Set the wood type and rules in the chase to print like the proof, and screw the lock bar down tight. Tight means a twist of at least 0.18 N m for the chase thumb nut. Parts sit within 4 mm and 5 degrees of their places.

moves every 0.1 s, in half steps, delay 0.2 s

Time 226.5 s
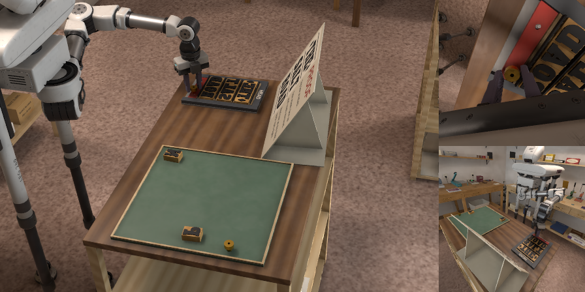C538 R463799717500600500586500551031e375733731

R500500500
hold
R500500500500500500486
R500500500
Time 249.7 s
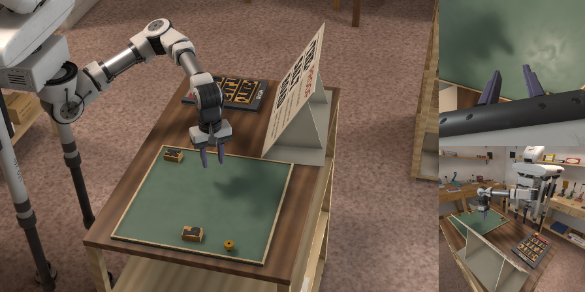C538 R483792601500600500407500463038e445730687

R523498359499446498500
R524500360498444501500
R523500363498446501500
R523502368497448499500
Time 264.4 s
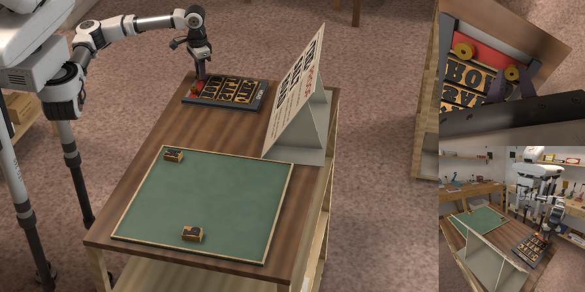C538 R469799736501600500460501592023e379751734

R502500499500498500500
R498500501501462502500
R496500502499418503500
R496500500498394501500
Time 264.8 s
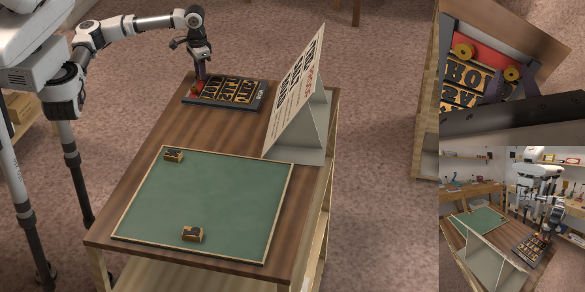C538 R469799736501600500459501591031e379751734

R498500501499388498500
R500500500499388498500
R500500500498388501500
R500500500498388501500
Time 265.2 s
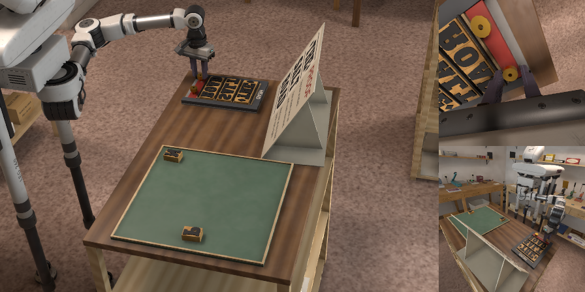C538 R469799736500600500410500543031e379749734

R500500500499388498500
R500500500499388498500
R500500500497388499500e500498500
R502500499497386499500
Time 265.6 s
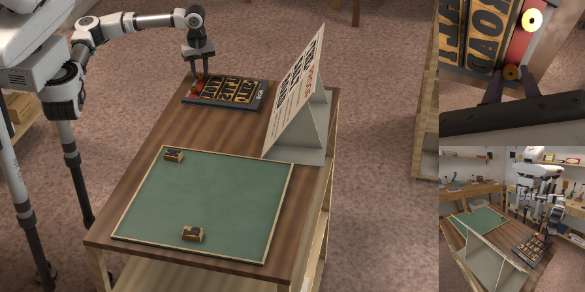C538 R469799736500600501407500462031e379747734

R502500499500386500500
R500500500500388500500
R500500500499388498500
R500500500499388498500
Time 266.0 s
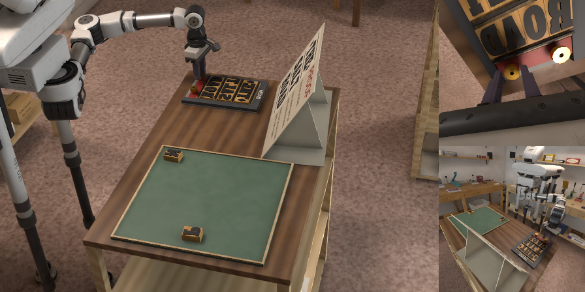C538 R469799736500600500467500406031e379746734

R500500500497388499500
R500500500497388499500
R500500500500388500500
R500500500500388500500
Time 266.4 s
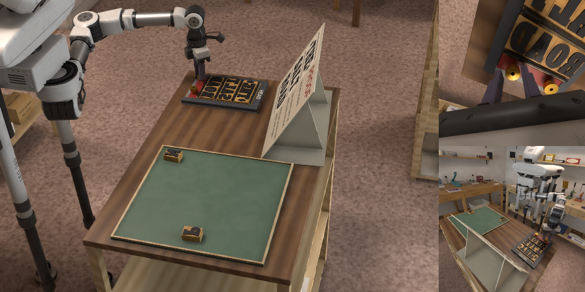C538 R469799736500600500547500412031e379743733

R500500500499388498500e499490498
R500498500497386499500
R499500498497386499500
R500500500500388500500
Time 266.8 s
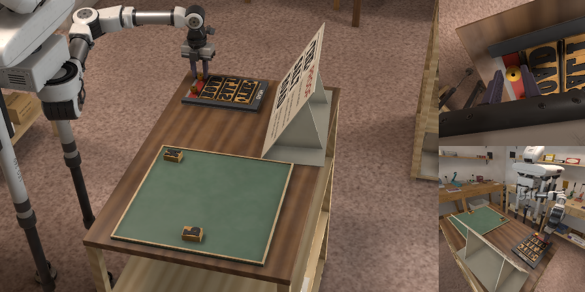C538 R469799736500600501597500476031e379739732

R500500500500388500500
R502500499497388499500
R500500500497390499500
R500498500500426500500
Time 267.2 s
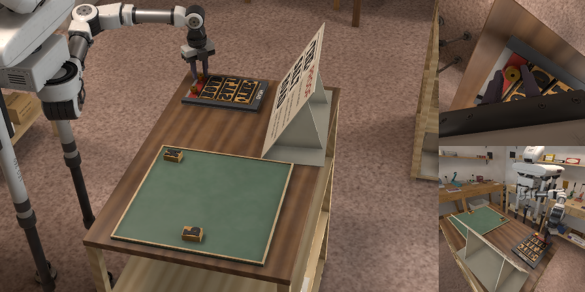C538 R469799736500600501588500548031e379735731

R500500500500470500500
hold
R500500500500500500486
hold
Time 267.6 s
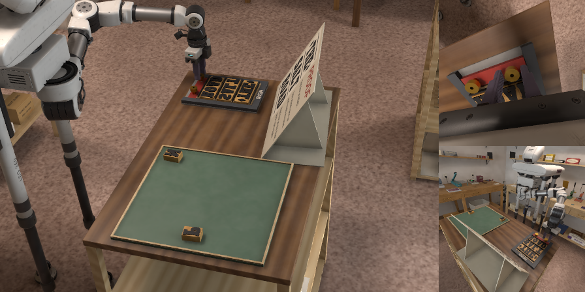C538 R469799736500600500541500591031e379732730

hold
hold
hold
hold
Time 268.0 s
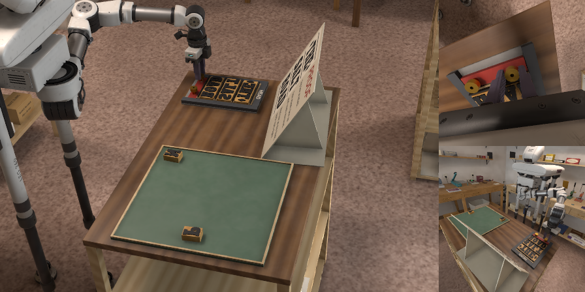C538 R469799736500600500541500591024e379732730

R500500500500546500500
R500500500500592500490e499526507
R500500500501612502500
R500500500503612501500
R497500499502612499500
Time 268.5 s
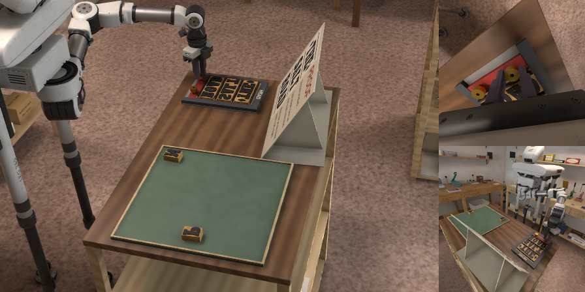C538 R469799736500600500569500573024e379734731

R497500499500612500500
R497500499501612502500
R497500499501612502500
R496500500501614502500
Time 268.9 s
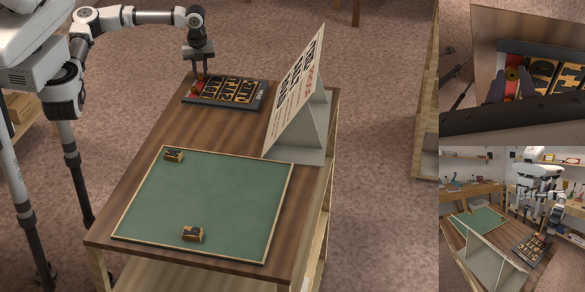C538 R469799736501600500600499498023e379739732

R496500500501614502500
R496500500503612501500
R494500501503612501500
R494500501502612504500
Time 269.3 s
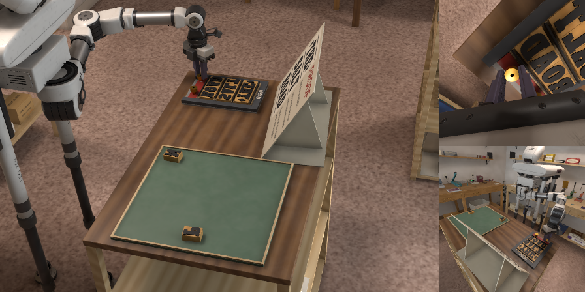C538 R469799736501600500565499424023e379742733

R494500501502612504500
R492500502504612503500
R493500504503612501500
R493500504504612503500
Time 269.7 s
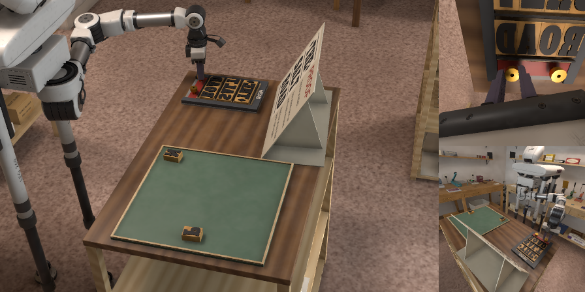C538 R470799736501600500487500401023e379745733

R493500504504612503500
R493500504504612503500
R494500505503612501500
R494500505503612501500
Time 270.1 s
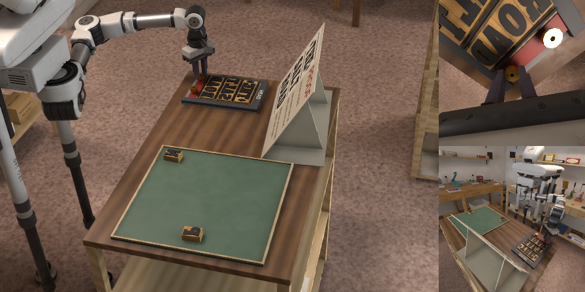C538 R469799736501600500418501443023e379747734

R496500504503612501500
R496500504503612501500
R496500506503612501500
R496500506504612500500
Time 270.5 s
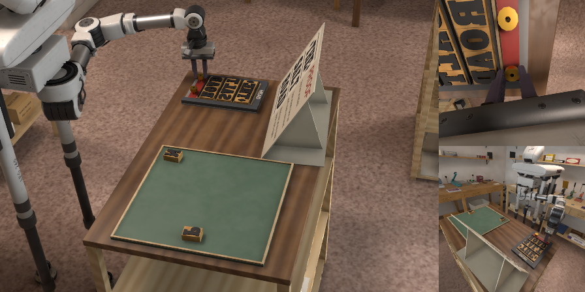C538 R469799736501600499403501523023e379749734

R498500505504604500500
R498500505503564501500
R497500504503524501500
hold
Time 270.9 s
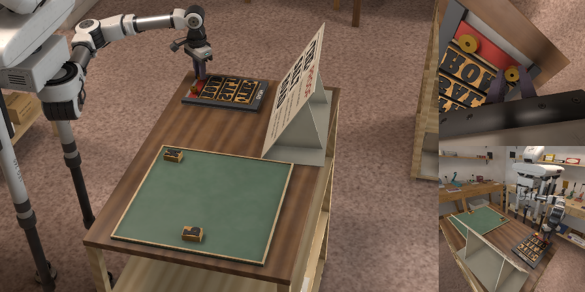C538 R469799736501600499443501582023e379751734

hold
R497500504503498501510
R497500504503498501508
hold
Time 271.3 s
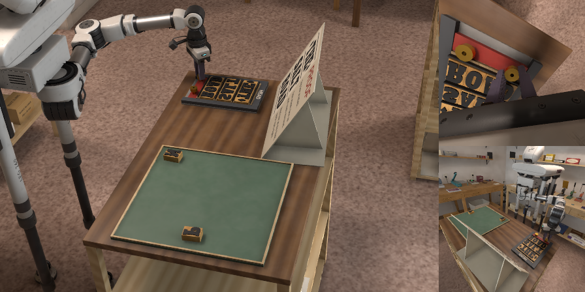C538 R469799736501600500460501592023e379751734

R497500504501498502500
R501500502500490500500
R502500499500452500500
R500500500500412500500e500500500
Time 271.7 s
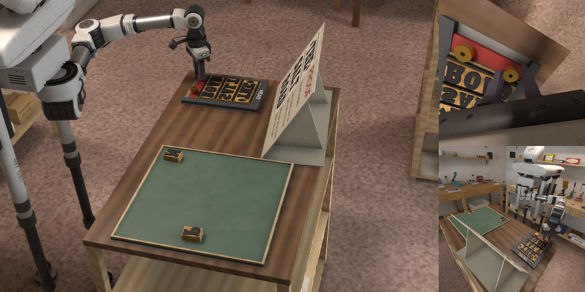C538 R469799736500600500459500591031e379751734

R500500500500392500500
R500500500497388499500
R500500500497388499500
R500500500500388500500
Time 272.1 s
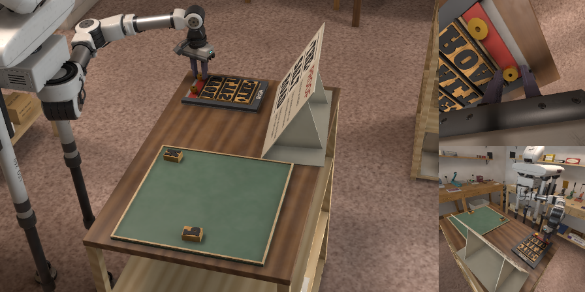C538 R469799736500600501412500548031e379750734

R500500500500388500500
R500500500499388498500
R500500500497386499500
R500500500497386499500
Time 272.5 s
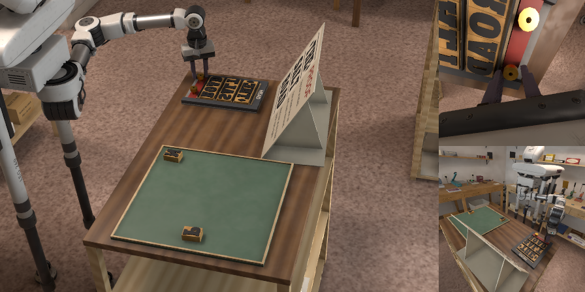C538 R469799736500600501405500468031e379748734

R500500500499388498500
R500500500500388500500e497496499
R500500500498388501500
R500500500497388499500
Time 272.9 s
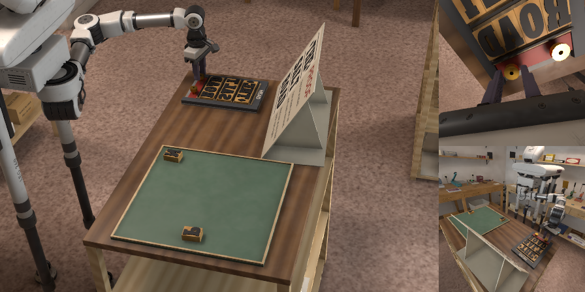C538 R469799736500600500461501408031e379746734

R500498500499388498500
R500500500500388500500
R500500500500388500500
R500500500499386498500
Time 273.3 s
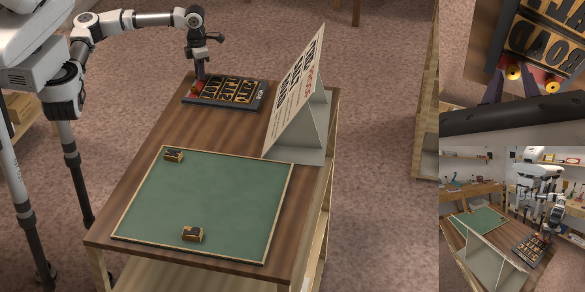C538 R469799736500600500542500409031e379744733

R500500500499386498500
R500500500498388501500
R502500499497388499500e501488497
R502500499499388498500
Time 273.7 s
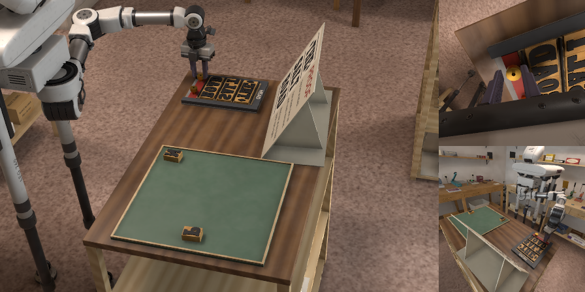C538 R469799736500600500596500471031e378740733

R498500501500388500500
R500498500498388501500
R502500499497388499500
R500500500499396498500e501488497
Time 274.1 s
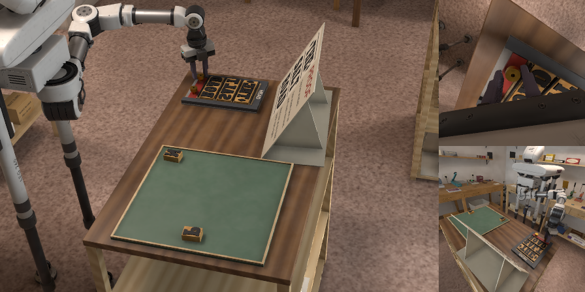C538 R469799736500600500586500552031e379737732

R500500500500434500500
R500500500500476500500
R500500500500496500500
R500500500500500500486
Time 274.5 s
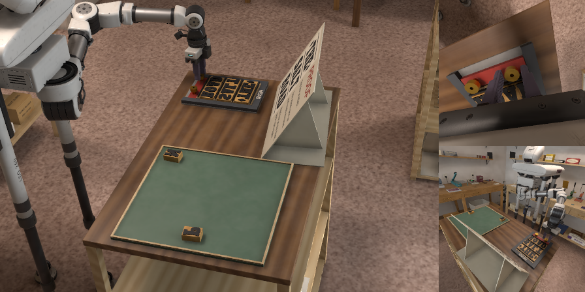C538 R469799736500600500541500591031e379734731

hold
hold
hold
hold
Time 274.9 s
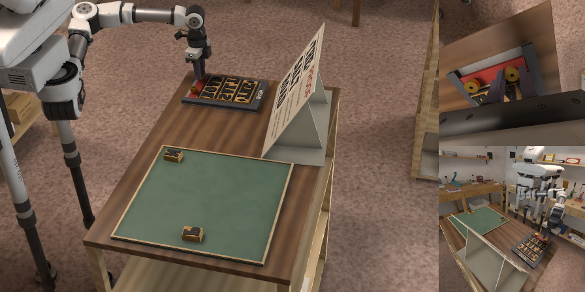C538 R469799736500600500540500591024e379734731

hold
R500500500500544500490
R498500501500586500500
R498500501501602502500
R498500501503604501500
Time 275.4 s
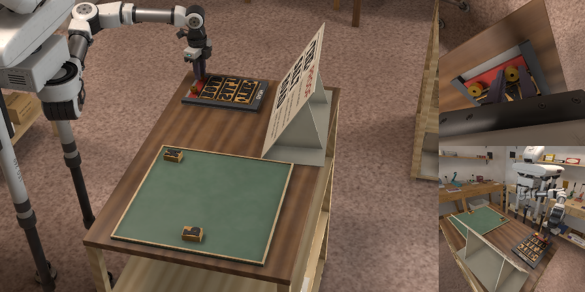C538 R469799736500600500559500580023e379734731

R498500501503606501500
R497500499503604501500
R497500499501604502500
R497500499501604502500
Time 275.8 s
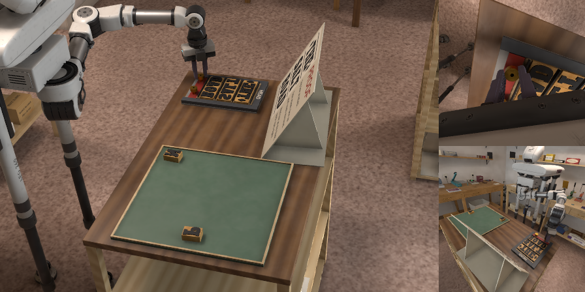C538 R469799736500600500599500516023e379738732

R496500500501604502500
R496500500501606502500
R496500500501606502500
R494500501501604502500
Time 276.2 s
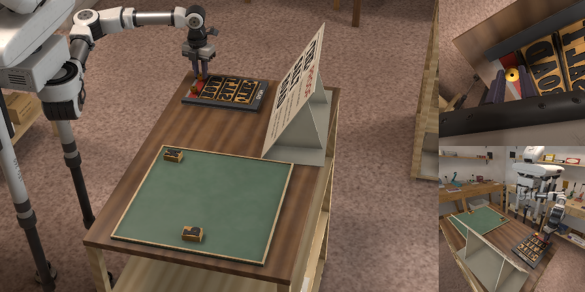C538 R469799736501600500582500442023e379741733

R494500501503604501500
R494500501503604501500
R494500501502604504500
R494500501502604504500
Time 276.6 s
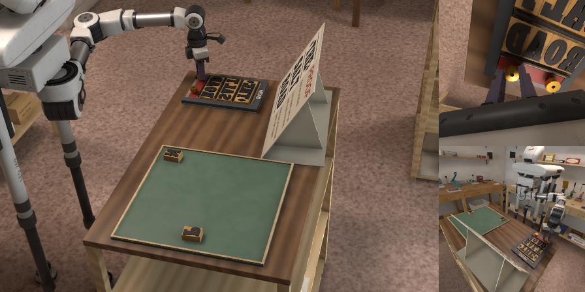C538 R469799736502600500517500402023e379744733

R493500504504604503500
R493500504504604503500
R493500504504604503500
R495500503503604501500
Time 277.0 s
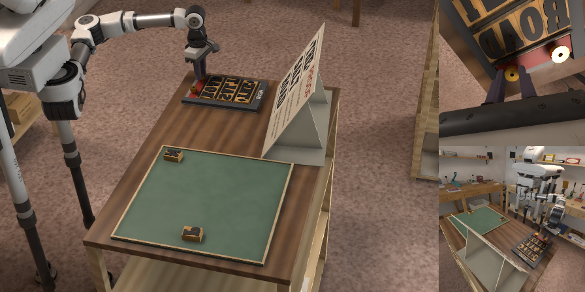C538 R469799736501600500452500412023e379746734

R495500503503604501500
R496500504503604501500
R496500504503604501500
R496500504503604501500
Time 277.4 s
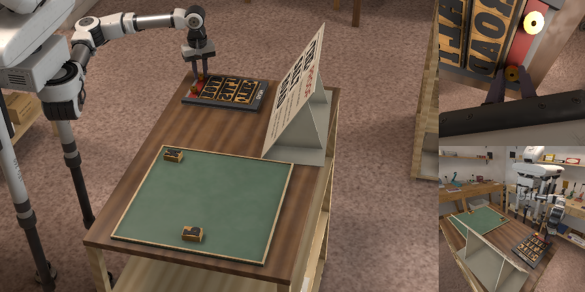C538 R469799736501600500402501481023e379748734

R496500504503604501500
R496500504503604501500
R496500504504604500500
R497500504504598500500
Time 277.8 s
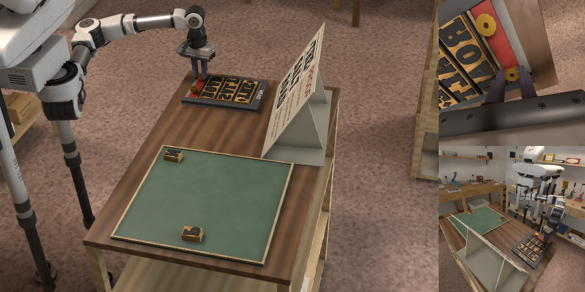C538 R469799736501600499417501555023e379750734

R497500504503562501500
hold
hold
hold
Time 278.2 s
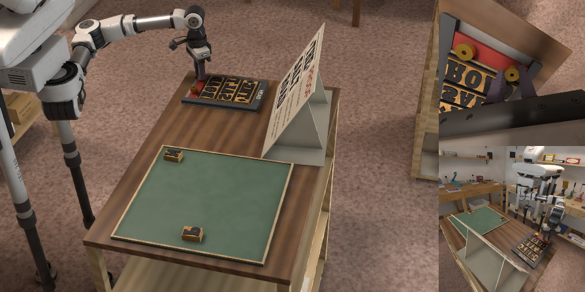C538 R469799736501600499460501591023e379751734

R500500500500500500500
hold
hold
hold
R500500500500500500510
R500500500500500500508
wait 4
R498500501501482502500
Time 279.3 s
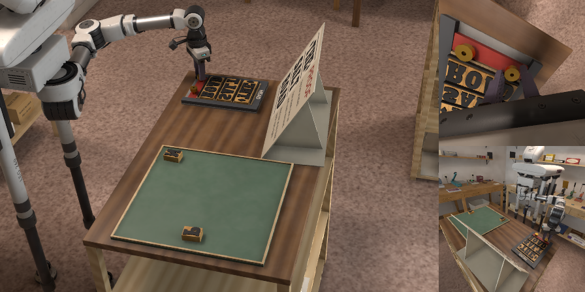C538 R469799736501600499460501592033e379751734

R499500503501438502500
R499500503500404500500
R498500501500390500500
R498500501498388501500
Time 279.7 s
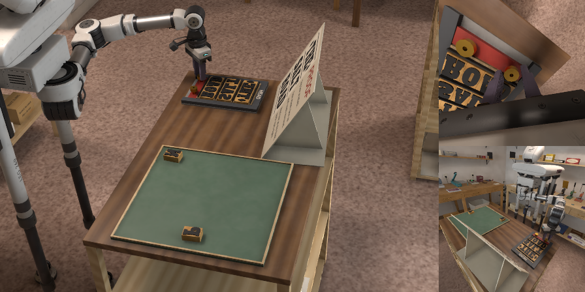C538 R469799736500600500443500582031e379750734

R500500500497388499500
R500500500499388498500
R500500500499386498500
R502500499499386498500
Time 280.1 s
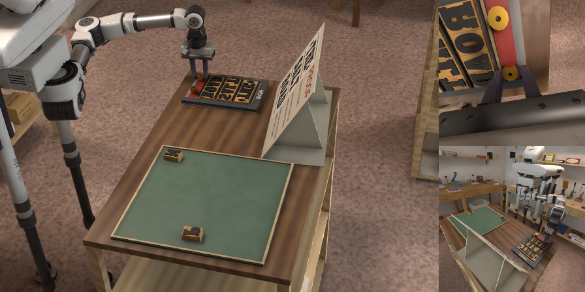C538 R469799736500600500401500513031e379748734

R500500500498388501500
R500500500498388501500e502496499
R500500500499388498500
R499500498499388498500
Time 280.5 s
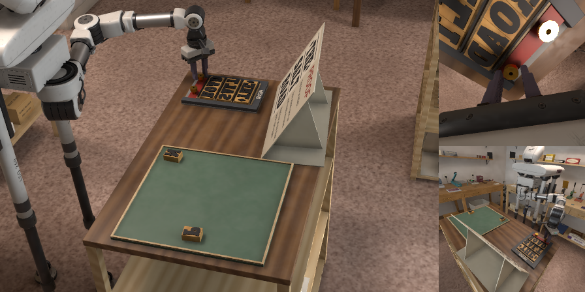C538 R469799736500600500424500435031e379745733

R500498500499388498500
R500500500497388499500
R500500500498386501500
R500500500500386500500
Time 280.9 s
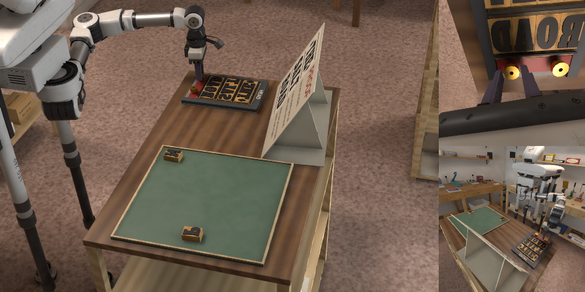C538 R469799736500600500497500400031e378744733

R502500499499388498500
R500500500499388498500
R500498500497388499500
R500500500498388501500
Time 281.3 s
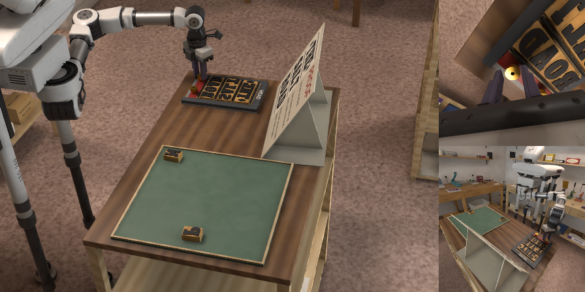C538 R469799736500600500573500431031e378740733

R500500500500388500500e503486496
R502500499499388498500
R500500500499388498500
R498500501498388501500
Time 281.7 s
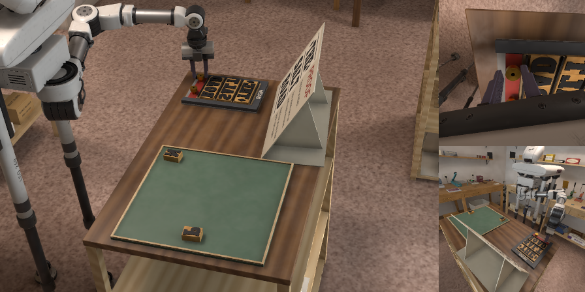C538 R469799736500600500600500508031e379736732

R500500500498388501500
R500500500500404500500
R502498499499448498500
R500500500500484500500
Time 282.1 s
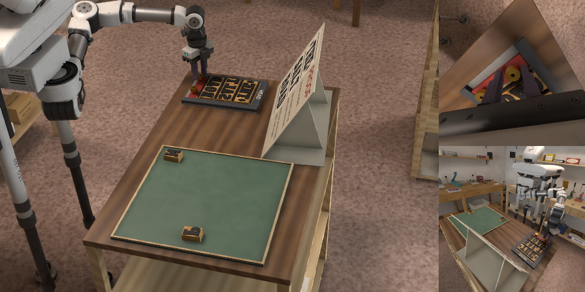C538 R469799736500600500569500572031e379732730

R500500500500498500500
R500500500500500500486
hold
hold
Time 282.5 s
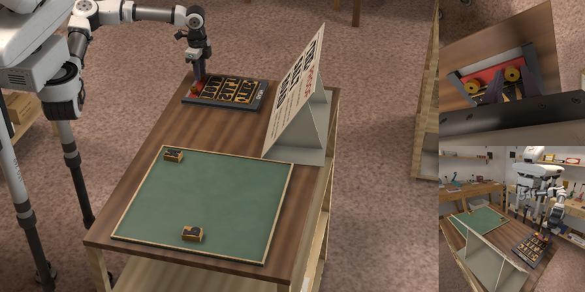C538 R469799736500600501541499591031e379730730

hold
hold
hold
hold
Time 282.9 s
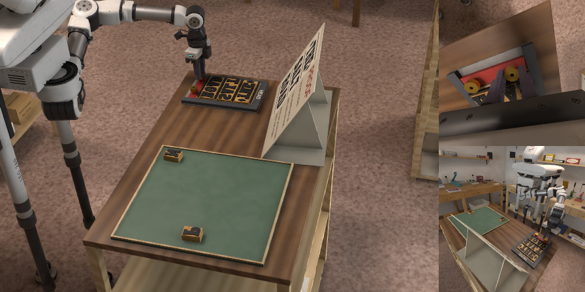C538 R469799736500600500541500591024e379730730

hold
R500500500500546500490
R500500500500594500500
R500500500501612502500
R499500498503612501500e497528508
R499500498502612499500
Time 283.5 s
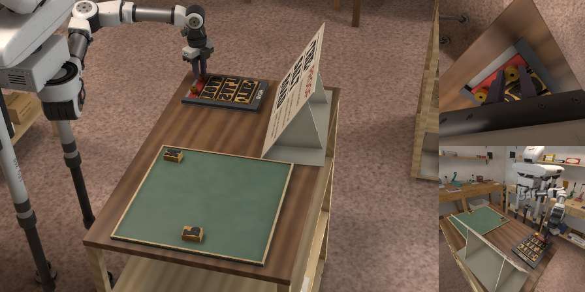C538 R469799736500600500576500565024e379732730

R497500499500612500500
R497500499501612502500
R496500497501612502500
R496500497501614502500
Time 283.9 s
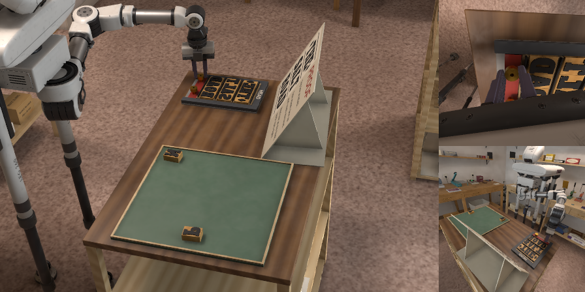C538 R469799736501600500599500488023e379737732

R495500498501614502500
R495500498501612502500
R493500499501612502500
R494500501502612504500
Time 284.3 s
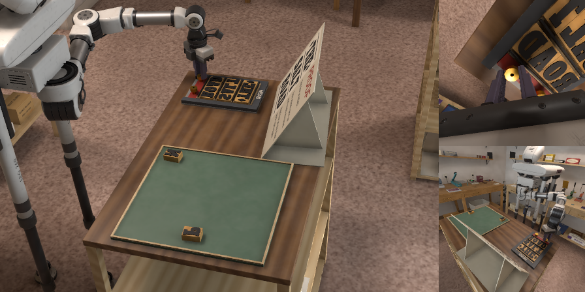C538 R469799736501600500557500418023e379741733

R494500501502612504500
R494500501504612503500
R494500501503612501500
R495500503503612501500
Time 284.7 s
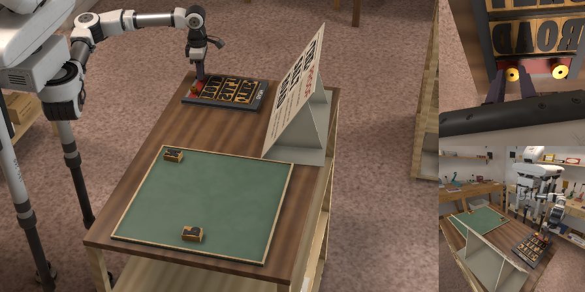C538 R470799736501600500477500403023e379744733

R493500504504612503500
R495500503504612503500
R495500503504612503500
R496500504503612501500
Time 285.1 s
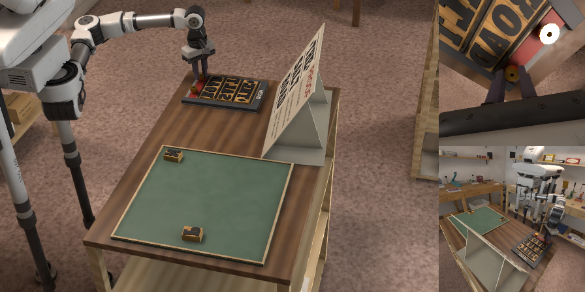C538 R469799736501600500412501452023e379747734

R496500504503612501500
R496500504503612501500
R496500504503612501500
R497500504504612503500
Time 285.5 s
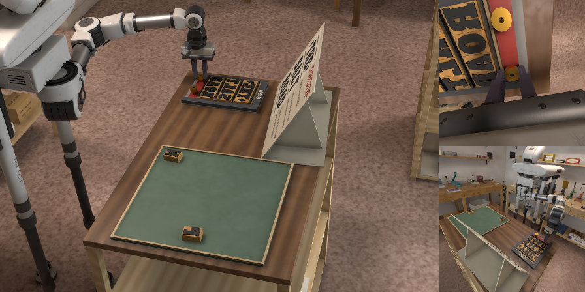C538 R469799736501600500405501533023e379749734

R497500504504604503500
R497500504503566501500
hold
hold
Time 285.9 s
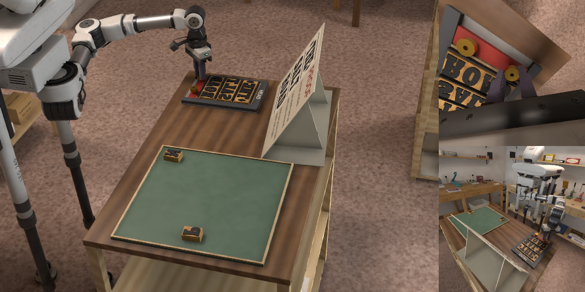C538 R469799736500600500450500586023e379750734

hold
R500500500500500500500
hold
hold
hold
R500500500500500500510
R500500500500500500508
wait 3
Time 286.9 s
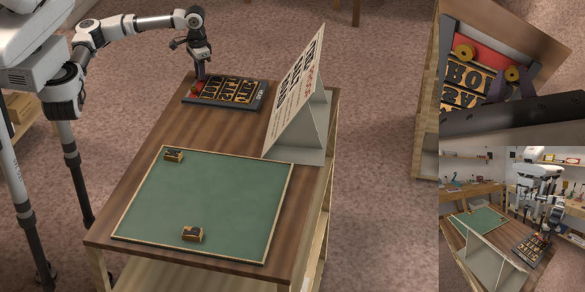C538 R469799736500600500460500591023e379750734

hold
R498500501500482500500
R499500503500442500500
R499500503500410500500
